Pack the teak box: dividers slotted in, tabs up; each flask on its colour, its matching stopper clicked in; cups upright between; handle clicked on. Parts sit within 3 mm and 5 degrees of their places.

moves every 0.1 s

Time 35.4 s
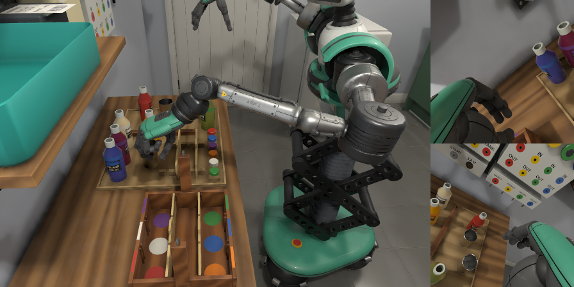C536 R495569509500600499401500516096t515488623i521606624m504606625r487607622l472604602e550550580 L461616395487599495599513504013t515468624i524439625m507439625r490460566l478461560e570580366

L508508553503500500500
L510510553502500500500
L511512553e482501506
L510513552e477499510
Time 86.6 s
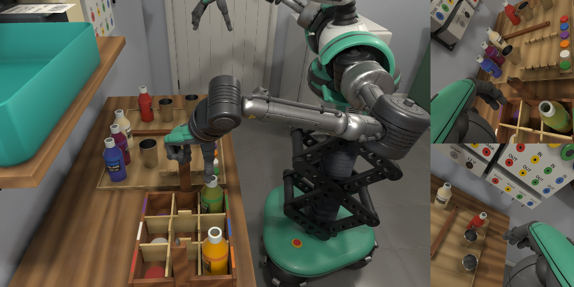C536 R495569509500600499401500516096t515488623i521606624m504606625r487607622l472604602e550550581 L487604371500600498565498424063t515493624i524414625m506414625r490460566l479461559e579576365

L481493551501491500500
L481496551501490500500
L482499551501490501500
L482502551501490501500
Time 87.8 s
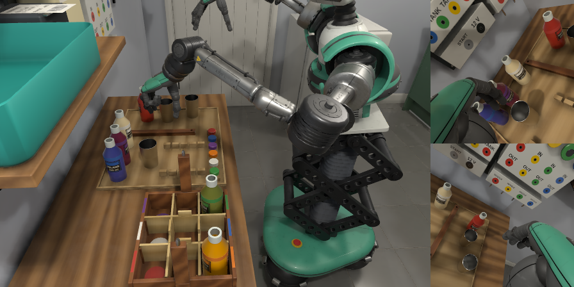C536 R495569509500600499401500516096t515488623i521606624m504606625r487607622l472604602e550550581 L460608437501600499590499457063t515493624i524414625m506414625r490460566l479461559e549582376

L483501551500492500500e465502529
L482501551500492501500e466501532
L482501551500493501500
L482502551500494500500
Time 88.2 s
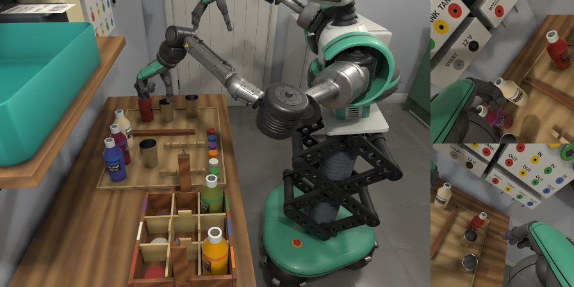C536 R495569509500600499401500516096t515488623i521606624m504606625r487607622l472604602e550550581 L452608459501600499595499468063t515493624i524414625m506414625r490460566l479461559e533582390

L481504551500495500500
L481506551
L481508550
L480509549e483497546
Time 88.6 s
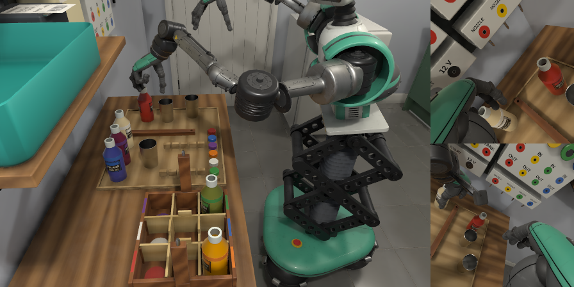C536 R495569509500600499401500516096t515488623i521606624m504606625r487607622l472604602e550550580 L443611480501600498596498471063t515493624i524414625m506414625r490460566l479461559e522583409

L479509549t500501500i500498500m500498500
L480510548
L480512546
L482511541t500501500
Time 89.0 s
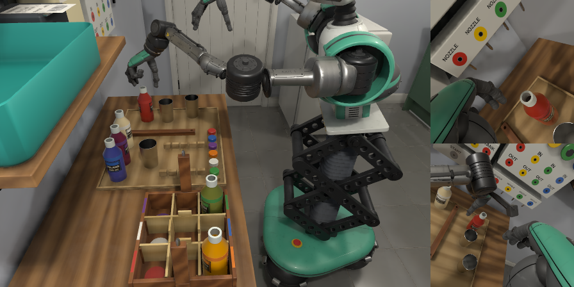C536 R495569509500600499401500516096t515488623i521606624m504606625r487607622l472604602e550550581 L434616501501600498596498471066t515493624i524413625m506413625r490460566l479461559e516581432

L485510534501500501500
L488508525
L491507517
L495504509
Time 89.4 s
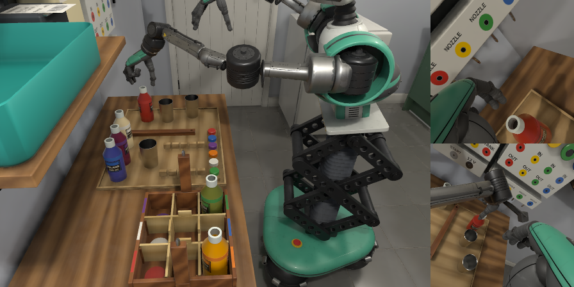C536 R495569509500600499401500516096t515488623i521606624m504606625r487607622l472604602e550550581 L429619511501600499596499471066t515494624i524413625m506413625r490460566l479461559e517581449

hold
hold
L500500499500500500500
hold
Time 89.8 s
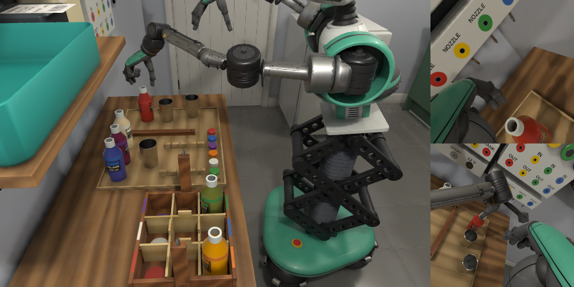C536 R495569509500600499401500516096t515488623i521606624m504606625r487607622l472604602e550550581 L429619511501600499596499471066t515494624i524413625m506413625r490460566l479461559e517581450

hold
L500506500t500497500i500503500m500503500
L499514499t500496500m500502500
L499521499499500500500t500487499i500506500m500506499r500500498l500499498
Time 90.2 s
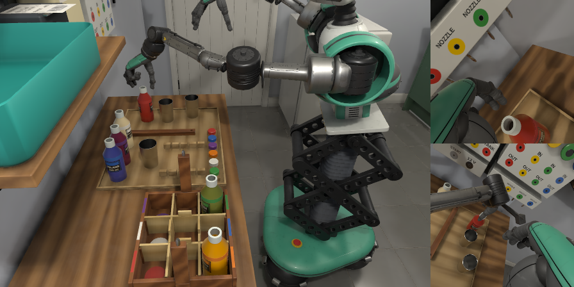C536 R495569509500600499401500516096t515488623i521606624m504606625r487607622l472604602e550550581 L429622511501600499596499471062t515492624i524415625m506414625r490460566l479461559e517582450

L500524500t500498500i500502500m500501500r500500501l500500501
L501526500t500501500r500500501l500500501
L500524500t500499500i500503500m500502501
L500519500t500496500i500505500m500505500
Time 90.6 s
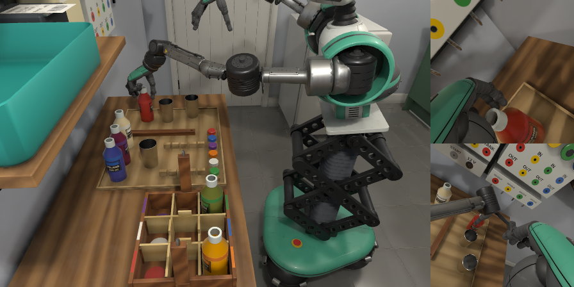C536 R495569509500600499401500516096t515488623i521606624m504606625r487607622l472604602e550550581 L428633511501600498596499471057t515488624i524417625m506416625r490460566l479461560e518587451

L500514500i500505500
L500507500t500496500i500505500m500505500
L500502500t500501500i500499500m500505500
Lt500496500i500502500m500501500
Lt501486498i499506499m500505498r500500497l500500498
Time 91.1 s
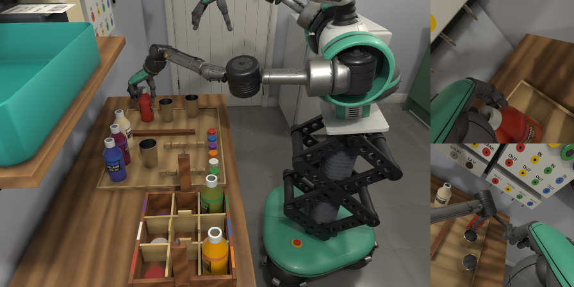C536 R495569509500600499401500516096t515488623i521606624m504606625r487607622l472604602e550550581 L428637511501600498596499471050t515486624i524421625m506422625r490460566l479461560e518589451

Lt502475495i499512498m500509497l501500497
Lt502473494i499512498m500511497
Lt502473494i499514498m500512497r500500497l501499497
Lm499513497r500500497
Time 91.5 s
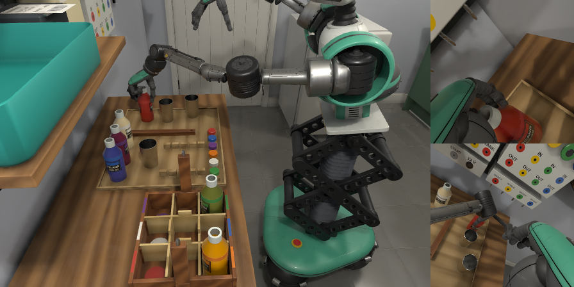C536 R495569509500600499401500516096t515488623i521606624m504606625r487607622l472604602e550550581 L428637511501600498596499471046t515483624i524422625m507422625r490460563l479461557e518589451

L500498499l500500498
L501489497r500500497l500500498e498493492
L502479493
L504472482m500512497r500500497l500499498
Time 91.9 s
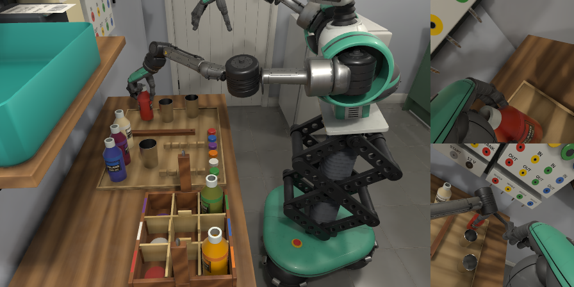C536 R495569509500600499401500516096t515488623i521606624m504606625r487607622l472604602e550550581 L429633509501600498596499471045t515483624i524423625m506423625r491460560l479460554e517587448

L507471471
L509472460r499499498l500499498
L510474454500500500500
L510477451
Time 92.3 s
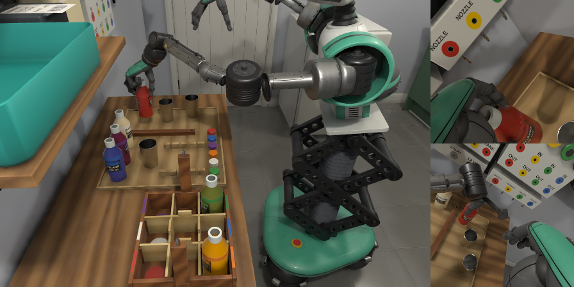C536 R495569509500600499401500516096t515488623i521606624m504606625r487607622l472604602e550550581 L432622494500600498596499471045t515483624i524423625m506423625r490459557l479459552e517585429

L511480450r500499499l500499499e508495452
L511482449e511495455
L511483448e514496457
L510485447r500498499e516498460
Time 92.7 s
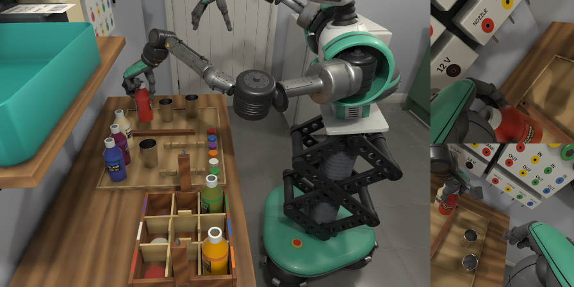C536 R495569509500600499401500516096t515488623i521606624m504606625r487607622l472604602e550550581 L437615475500600498596499471045t515483624i524423625m506423625r490458556l478458551e522583409

L510488447e518499462
L509490447e520498464
L509491447500499500500e520497467
L508492447500498500500
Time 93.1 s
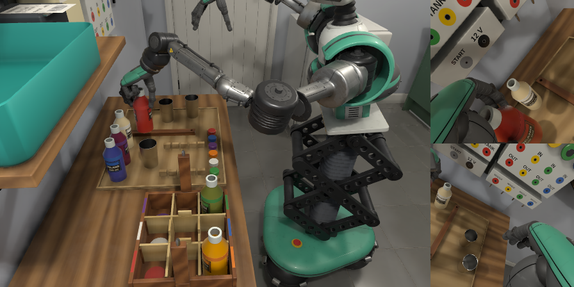C536 R495569509500600499401500516096t515488623i521606624m504606625r487607622l472604602e550550581 L441611452500600498596499471045t515483624i524423625m506423625r490457556l478458551e531583393

L508494447500498499500
L507496447500498499500
L507498446500498500500
L506500446500498500500
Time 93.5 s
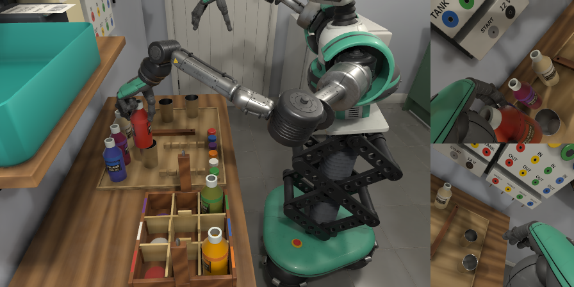C536 R495569509500600499401500516096t515488623i521606624m504606625r487607622l472604602e550550581 L445609430501600499597499474045t515483624i524423625m506423625r490457556l478458551e541583382

L506501447500497499500
L508500447500497499500
L510500447
L511499447499498500500
